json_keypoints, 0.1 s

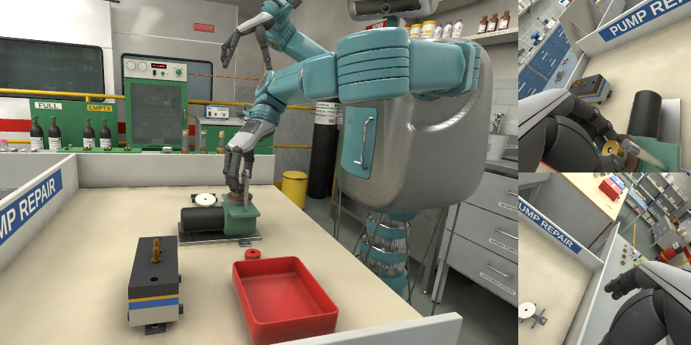R 465 -33 368, 0 0 -100, 100 0 0, 96, tips 15 -12 123, 21 106 124, 4 106 125. L 488 225 106, 0 0 -100, -57 -82 0, 15, tips 15 -30 124, 24 -60 125, 6 -61 125. Base. Camera 535 834 284, -13 -96 -24, -99 12 6
{"right": {"points": [465.3, -33.0, 488.1, 407.1, -33.0, 368.2, 523.1, -33.0, 368.0], "thumb": [15.0, -12.0, 123.1], "index": [21.2, 105.6, 124.3], "middle": [4.0, 106.3, 125.3]}, "left": {"points": [487.7, 224.5, 225.9, 478.3, 210.2, 105.9, 498.1, 239.0, 106.0], "thumb": [15.2, -30.5, 124.1], "index": [24.1, -59.7, 125.1], "middle": [6.2, -61.2, 125.1]}, "base": [0.0, 0.0, 0.000]}

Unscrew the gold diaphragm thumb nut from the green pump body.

{"right": {"points": [464.4, -32.9, 488.6, 406.3, -32.8, 368.7, 522.3, -32.8, 368.6]}, "left": {"points": [487.6, 224.5, 226.0, 482.5, 216.4, 106.0, 493.8, 232.9, 106.0], "thumb": [18.9, -60.3, 111.8], "index": [21.1, -44.9, 119.0], "middle": [5.0, -45.7, 117.9]}, "base": [-0.2, 0.0, 0.000]}
